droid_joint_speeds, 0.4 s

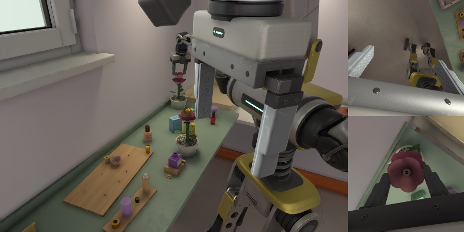R joints 64 124 -82 57 -75 75 27, 9 -794 230, 0 -21 -98, -100 5 -1, 58. L joints -21 145 46 73 138 -111 25, 397 282 517, 0 0 -100, 0 -100 0, 110. Torso joints 465. Base. Camera 536 471 655, -32 -82 -46, -93 36 1

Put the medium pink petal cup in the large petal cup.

[0.08, -0.02, -0.16, 0.04, 0.01, -0.12, 0.02, 0.49, 0.00, 0.00, 0.00, 0.00, 0.00, 0.00, 0.00, 0.00, 0.000, 0.000, 0.000, 0.000]
